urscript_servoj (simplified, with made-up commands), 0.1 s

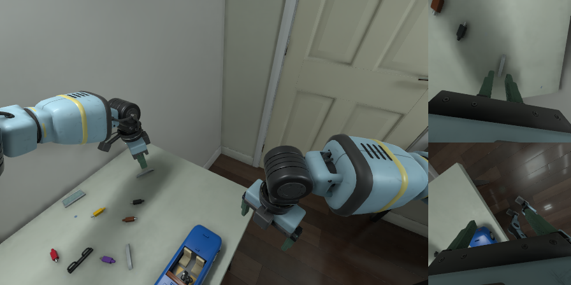R joints 100 37 -91 123 78 -88 132, 377 -121 112, 1 0 -100, -71 -71 -1, 105. L joints 113 25 -119 57 -73 68 -28, 628 257 68, 0 0 -100, 83 56 0, 25. Torso joints 453. Base. Head 0 42. Camera 170 0 574, 74 0 -67, 0 -100 0
right: servoj([1.7473, 0.6383, -1.5928, 2.1479, 1.3611, -1.5396, 2.3000])
right: rq_move(11)
left: servoj([1.9652, 0.4403, -2.0688, 1.0024, -1.2676, 1.1790, -0.4801])
left: rq_move(197)
set_torso([0.453])
set_base([0.000, 0.000, 0.0000])
set_head([0.0016, 0.7341])

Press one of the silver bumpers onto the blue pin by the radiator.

right: servoj([1.7623, 0.4497, -1.6106, 2.1256, 1.3662, -1.5554, 2.3877])
left: servoj([1.9637, 0.4387, -2.0681, 0.9930, -1.2684, 1.1779, -0.4872])
